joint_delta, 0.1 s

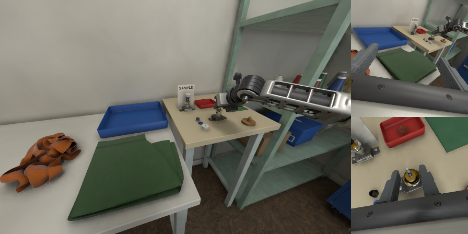R joints 109 80 -101 113 -125 64 58, 524 -416 70, 74 -22 -63, -28 -96 0, 36. L joints -16 43 65 143 -58 67 -17, 290 257 183, 64 -76 -7, -76 -65 2, 110. Torso joints 240. Base. Camera 125 -33 299, 81 -32 -49, -36 -93 0

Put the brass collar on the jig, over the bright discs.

R499500499500499499500499 B500500500
